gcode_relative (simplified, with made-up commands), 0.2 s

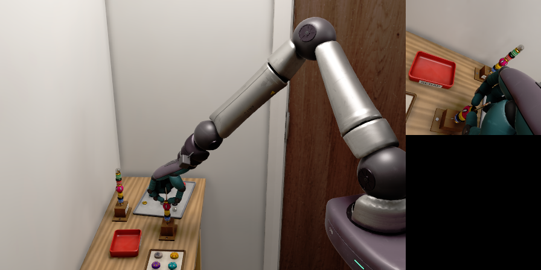R 462 -375 98, 5 7 -100, 83 -55 0, 3, tips 17 33 107, 18 58 109, 7 43 68, -10 41 61, -21 40 55. Base. Camera 654 788 829, -23 -88 -41, -97 26 -2

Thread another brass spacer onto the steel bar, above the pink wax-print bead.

G91 G1 X0.0 Y0.0 Z0.0 A0.0 B0.0 C0.0 S10.2
M100 (thumb) -0.1 -5.2 1.2
M100 (index) -1.0 5.0 0.2
